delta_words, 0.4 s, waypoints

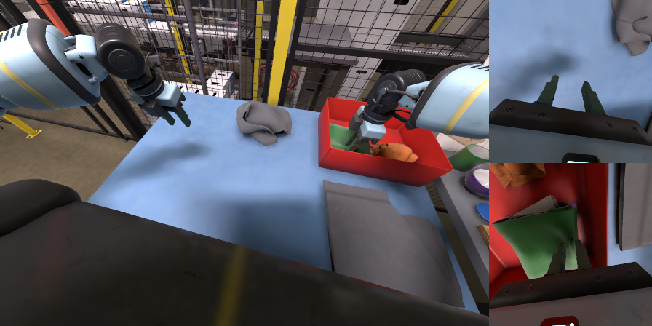R 360 418 368, 0 100 0, -24 0 -97, 19. L -198 328 388, 15 96 22, 96 -10 -25, 45. Base. Head 14 54. Camera 500, 0 81 58, 100 0 0

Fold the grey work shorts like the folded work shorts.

R left 1 up 7 near 6 tipaway 0 open 9 L right 0 B500500500
